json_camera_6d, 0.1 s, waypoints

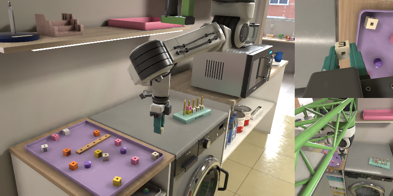R 49 132 1118, -3 93 35, -43 31 -85, 23. Base. Camera 624, 3 -93 -35
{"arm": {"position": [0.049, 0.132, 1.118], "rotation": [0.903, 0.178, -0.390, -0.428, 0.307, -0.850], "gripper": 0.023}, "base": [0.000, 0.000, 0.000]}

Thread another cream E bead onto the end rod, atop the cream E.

{"arm": {"position": [0.066, 0.106, 1.163], "rotation": [0.916, 0.168, -0.365, -0.401, 0.314, -0.860], "gripper": 0.014}, "base": [0.000, 0.000, 0.000]}
